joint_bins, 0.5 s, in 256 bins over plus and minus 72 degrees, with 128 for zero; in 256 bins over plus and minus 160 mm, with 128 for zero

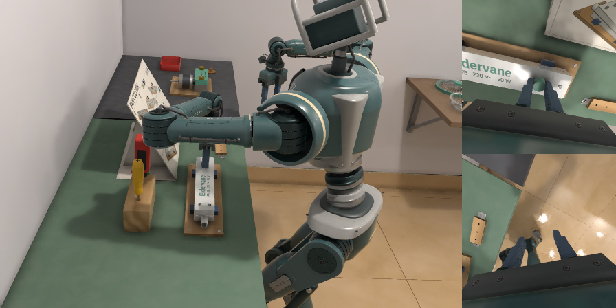R joints 103 77 -104 114 -88 87 -129, 391 -368 145, 1 0 -100, -26 -97 -1, 56. L joints 84 31 -97 114 -99 83 -61, 376 79 73, 0 1 -100, 57 -82 0, 23. Torso joints 375. Base. Camera -368 1209 862, 44 -76 -49, -84 -53 8

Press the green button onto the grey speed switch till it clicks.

128 129 128 129 128 128 128 129 130 128 129 129 130 130 129 76 128 128 128 128
